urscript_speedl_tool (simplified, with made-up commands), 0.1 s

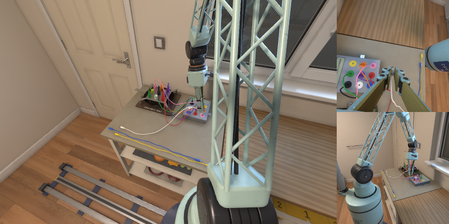R 196 583 614, 18 95 -26, -38 -18 -91, 10. Base. Camera 1560, 0 71 71, 100 0 0

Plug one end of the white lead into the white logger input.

speedl(in_tool([-0.078, -0.151, -0.051, 0.11, -0.96, -0.09]), a=5)
rq_move(254)
set_base([0.000, 0.000, 0.00])
